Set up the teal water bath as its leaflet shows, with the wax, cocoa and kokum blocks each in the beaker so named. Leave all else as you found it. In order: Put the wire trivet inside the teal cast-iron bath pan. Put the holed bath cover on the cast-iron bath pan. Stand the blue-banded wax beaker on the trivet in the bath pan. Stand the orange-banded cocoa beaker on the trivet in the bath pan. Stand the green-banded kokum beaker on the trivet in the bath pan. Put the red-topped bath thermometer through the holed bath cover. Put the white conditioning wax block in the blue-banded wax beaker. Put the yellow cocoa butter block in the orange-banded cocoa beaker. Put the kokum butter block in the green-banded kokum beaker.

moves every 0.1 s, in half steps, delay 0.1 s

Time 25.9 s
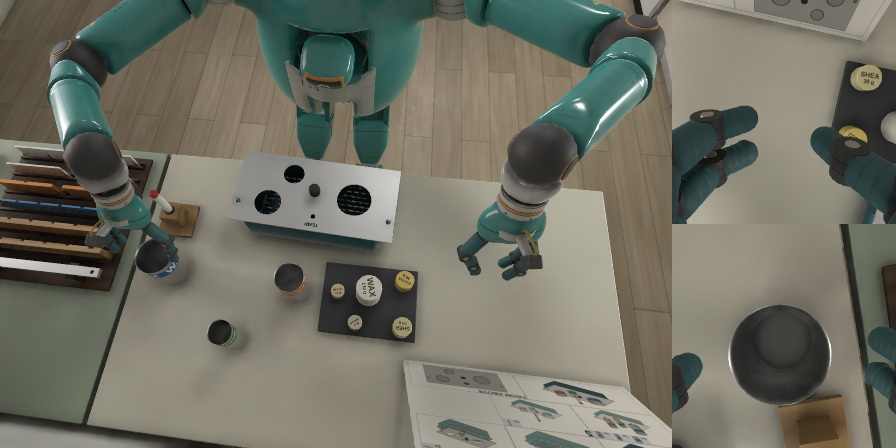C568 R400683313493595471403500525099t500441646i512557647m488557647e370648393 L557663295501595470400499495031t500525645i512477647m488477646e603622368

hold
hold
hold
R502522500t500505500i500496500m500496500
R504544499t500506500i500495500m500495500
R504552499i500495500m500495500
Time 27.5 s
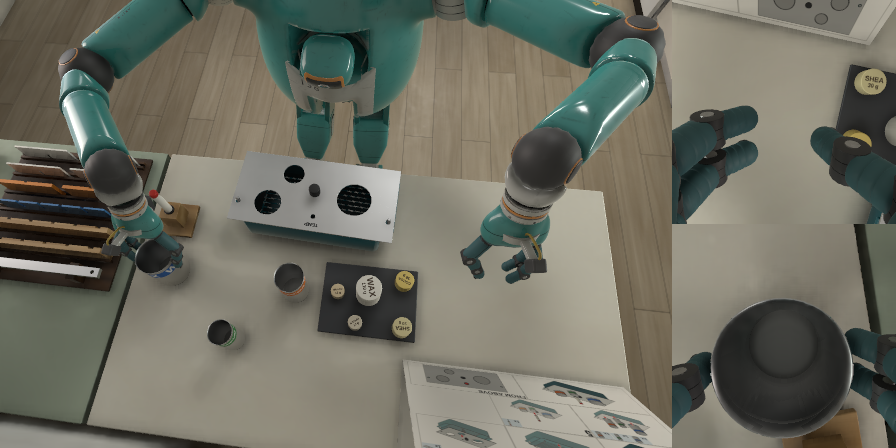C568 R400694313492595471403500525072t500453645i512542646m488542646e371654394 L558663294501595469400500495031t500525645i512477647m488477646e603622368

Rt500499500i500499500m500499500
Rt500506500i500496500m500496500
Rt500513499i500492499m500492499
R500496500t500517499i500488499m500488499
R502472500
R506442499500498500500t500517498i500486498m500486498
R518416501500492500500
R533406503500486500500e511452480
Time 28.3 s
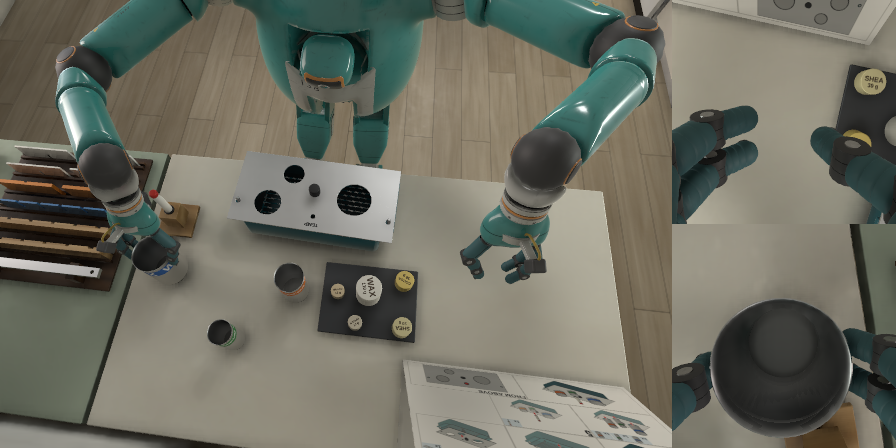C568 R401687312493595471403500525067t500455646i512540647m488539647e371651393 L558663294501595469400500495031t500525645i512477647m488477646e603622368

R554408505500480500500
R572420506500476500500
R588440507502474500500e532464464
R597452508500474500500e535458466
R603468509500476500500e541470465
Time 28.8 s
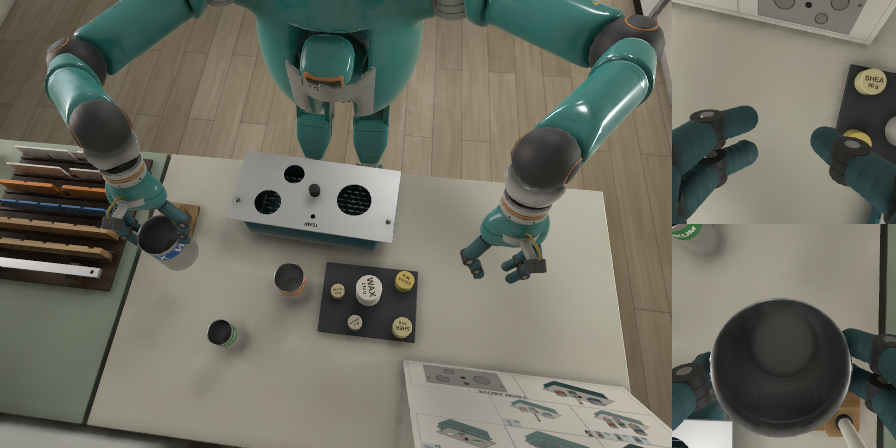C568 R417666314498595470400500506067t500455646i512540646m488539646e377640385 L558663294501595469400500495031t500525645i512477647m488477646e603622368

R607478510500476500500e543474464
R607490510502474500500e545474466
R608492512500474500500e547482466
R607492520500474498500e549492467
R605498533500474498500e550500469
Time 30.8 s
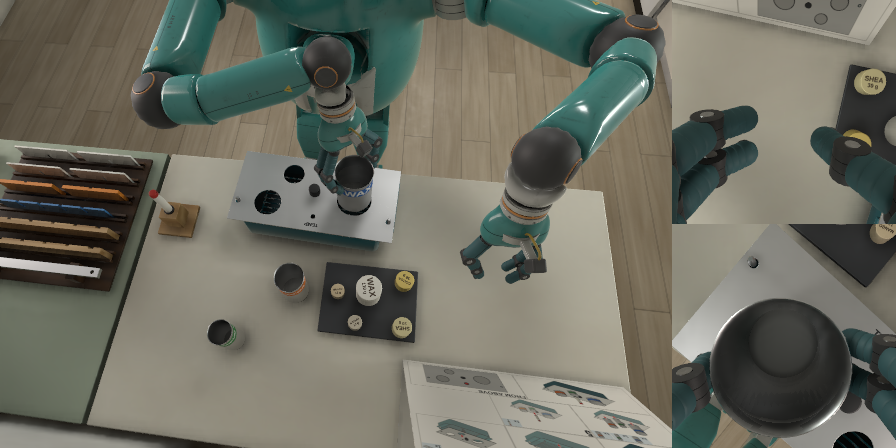C568 R501671346517596476418500443067t500455646i512540646m488539646e420638363 L558663294501595469400500495031t500525645i512477647m488477646e603622368

R501516496501500504500
R502522498
R500526500
R500536502e496514501
R500544500
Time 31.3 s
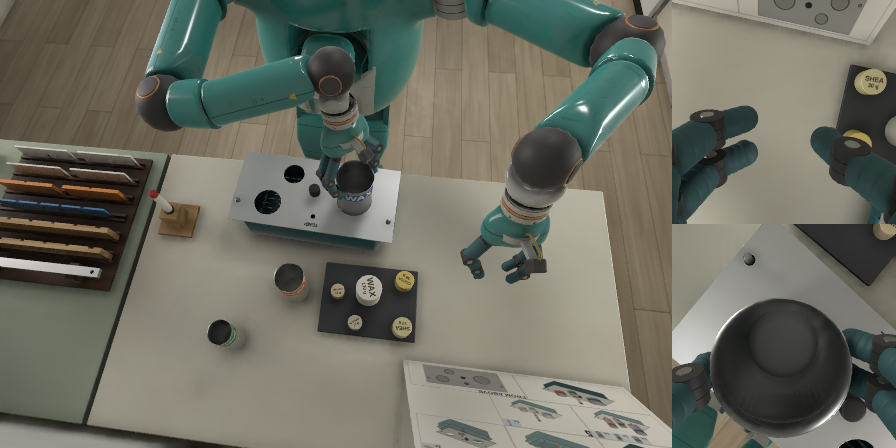C568 R501677345515596476418499443067t500455646i512540646m488539646e420641363 L558663294501595469400500495031t500525645i512477647m488477646e603622368

R498548500
R500546500
R500534502
R500522502
R500510500
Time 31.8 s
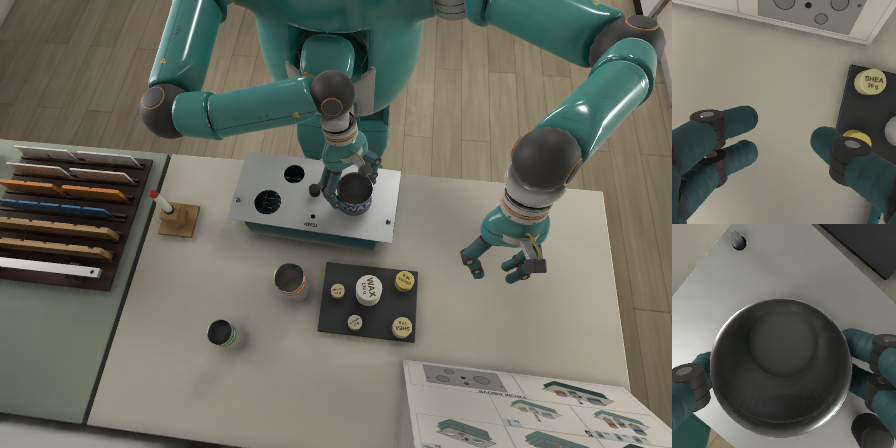C568 R501688345515596476418499443067t500455646i512540646m488539646e419647364 L558663294501595469400500495031t500525645i512477647m488477646e603622368

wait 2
Rt500513499i500490499m500490499
R500500500t500504500i500496500m500497500
Rt500499500i500501500m500501500
R500494500t500498500i500502500m500502500
R500476500t500497500i500503500m500503500
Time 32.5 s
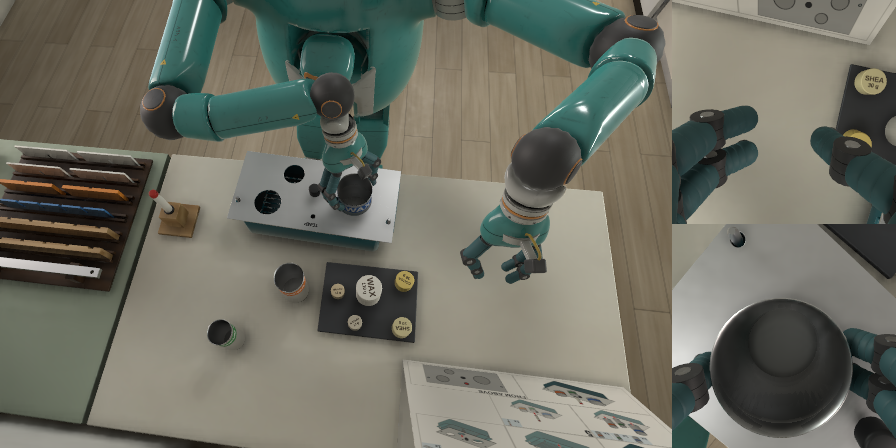C568 R501688345515596476418499443071t500454645i512541647m488541647e419647364 L558663294501595469400500495031t500525645i512477647m488477646e603622368

R500458498t500496500i500504500m500504500
R492458487500502500500t500494500i500508500m500508500
R479466471500504500500t500497500i500506500
R460470446500512500500
R447472426500518500500t500501500
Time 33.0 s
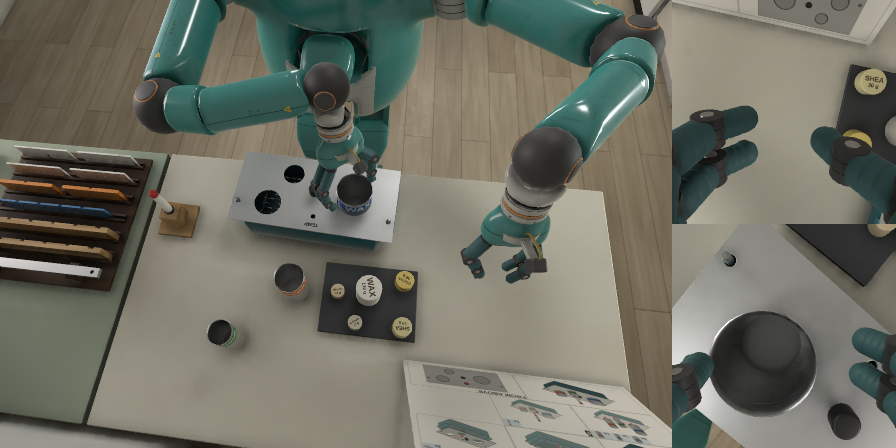C568 R496678339514596475415499447083t500449646i512549647m488549647e417642364 L558663294501595469400500495031t500525645i512477647m488477646e603622368

R439478415500522500500 L500500500
R438486413500524498500
R438496411498524498500e477488506
R436506411498524500500
R437514413498522500500
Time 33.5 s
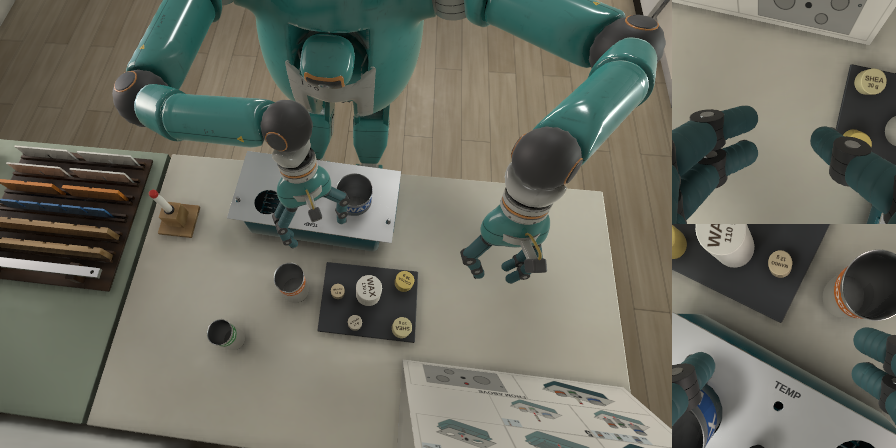C568 R480676315510596473406500466083t500449645i512549647m488549647e411639366 L558663294501595469400500495031t500525645i512477647m488477646e603622368

R441520419498520498500
R455524439498512500500
R471524460498506500500
R487516482
R497506494
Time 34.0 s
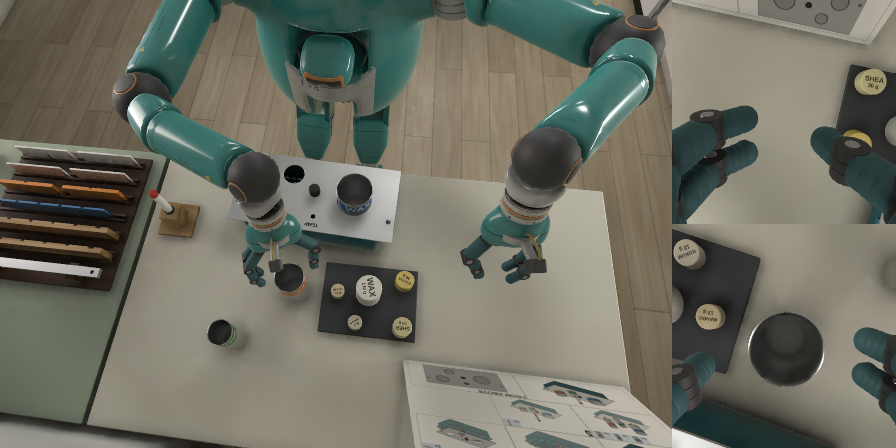C568 R469681301507596471403500476083t500449646i512549647m488549647e410641366 L558663294501595469400500495031t500525645i512477647m488477646e603622368

hold
hold
R500528502t500505500i500496500m500496500
R501552504i500495500m500495500
R501562504t500505500i500495500m500495500
R500550502i500495500m500495500
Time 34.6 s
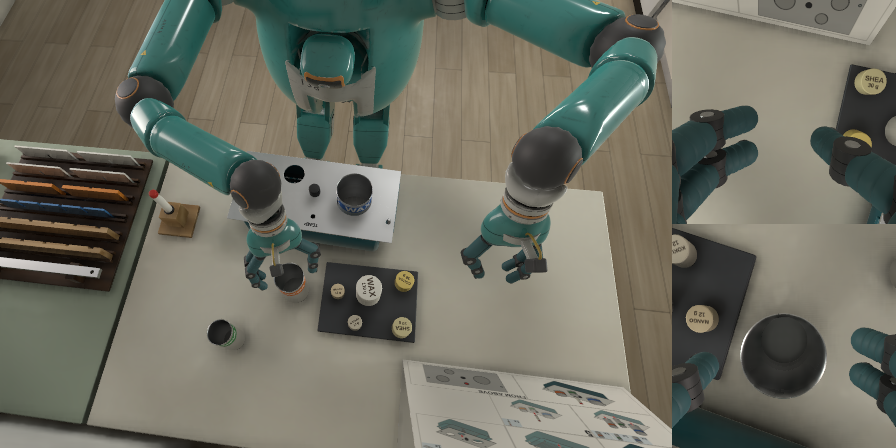C568 R469689301507595471403500476075t500453646i512545647m488546647e409646366 L558663294501595469400500495031t500525645i512477647m488477646e603622368

R500532500i500495500m500495500
Rt500502500i500495500m500495500
Rt500504500i500495500m500495500
Rt500505500i500495500m500495500
Rt500505500i500495500m500495500
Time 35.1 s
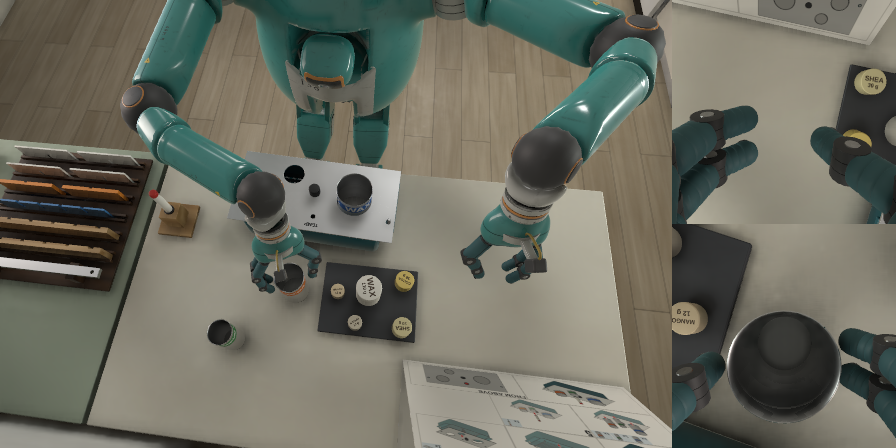C568 R469694301507595471403500476065t500457646i512539647m488539647e409649367 L558663294501595469400500495031t500525645i512477647m488477646e603622368

Rt500505500i500495500m500495500
Rt500505500i500495500m500495500
Rt500505500i500495500m500495500
Rt500505500i500499500m500495500
Rt500501500i500499500m500499500
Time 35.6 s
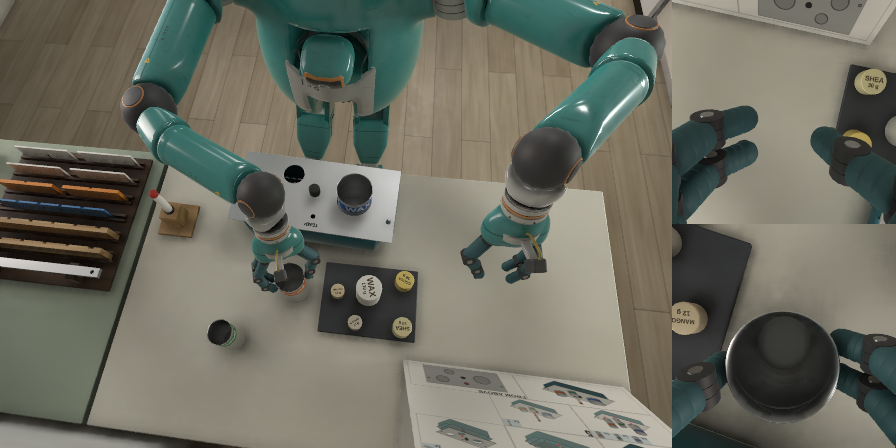C568 R469694301507595471403500476053t500463646i512534647m488533647e409649367 L558663294501595469400500495031t500525645i512477647m488477646e603622368

Rt500506499i500495499m500496499
Rt500512497i500490498m500491498
R500496502t500515497i500488498m500489498e498490498
R499472506500498500500
R494444515500496500500t500515497i500487498m500488498
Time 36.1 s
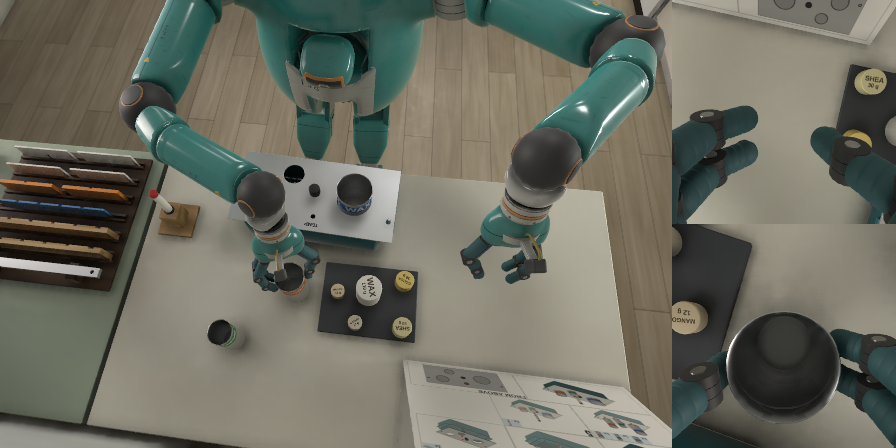C568 R469692302507595471403500475051t500465645i512533647m488532646e408647367 L558663294501595469400500495031t500525645i512477647m488477646e603622368

R486426535500492500500
R480420558500488500500
R476420573500486500500
R473426582502484500500
R470446588502484500500e442474530
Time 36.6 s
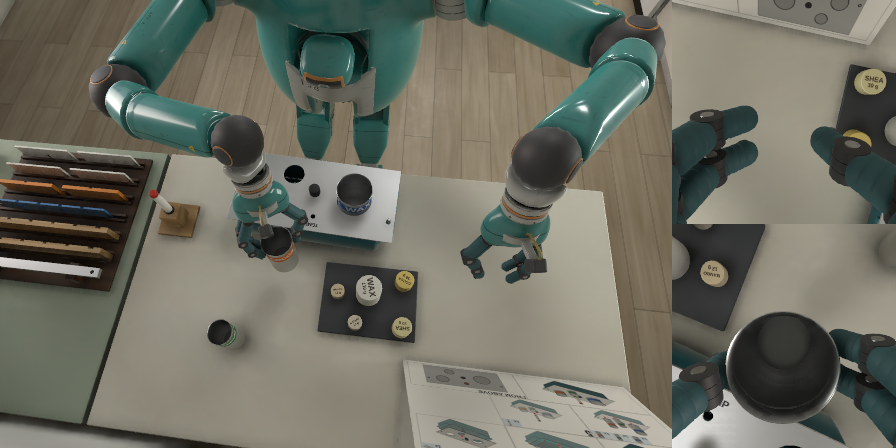C568 R464671318511595471406500465051t500465645i512533647m488532647e397639371 L558663294501595469400500495031t500525645i512477647m488477646e603622368

R467468595502486500500e439484535
R466492599502486500500e438498541
R468510597502486500500
R475520577
R484528551
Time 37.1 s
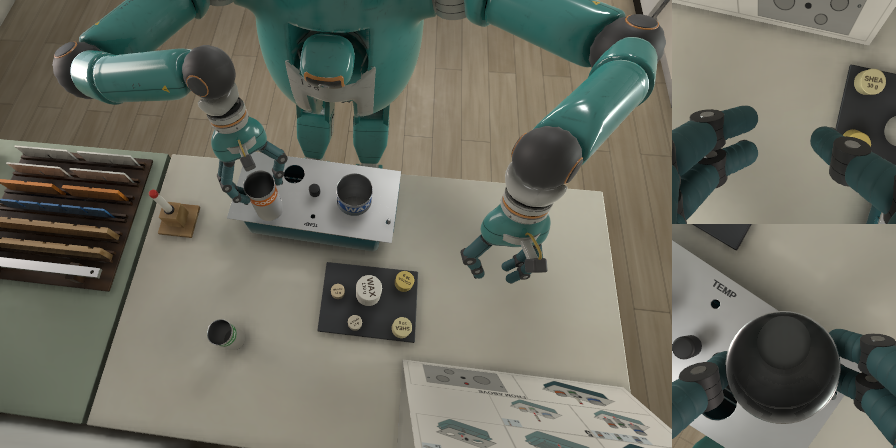C568 R456670342514595472411499454051t500465645i512533647m488532647e381638381 L558663294501595469400500495031t500525645i512477647m488477646e603622369

R494518523
R499508506
R500500500502500500500
R500500500
R500502500
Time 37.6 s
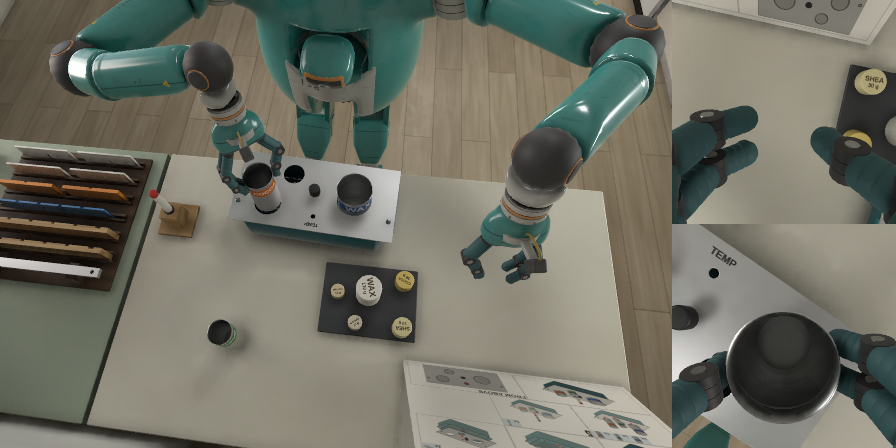C568 R455672345514595473411500454051t500465645i512533647m488532647e379639383 L558663294501595469400500495031t500525645i512477647m488477646e603622369

R498510500505498503500
R498522500507498505500
R498532498
R500542500
R500552502
